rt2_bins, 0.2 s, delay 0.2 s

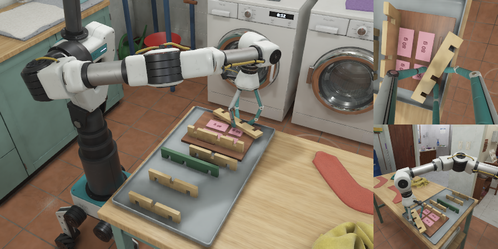R 569 179 31, -5 -14 -99, 35 93 -14, 50, tips 0 -34 200, 26 16 199, -26 16 199. Base. Camera 902 -824 857, -38 68 -62, 89 46 -4

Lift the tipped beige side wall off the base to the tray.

0 128 128 129 128 128 128 209 128 128 128 128 127 128 127 127 128 128 128 128
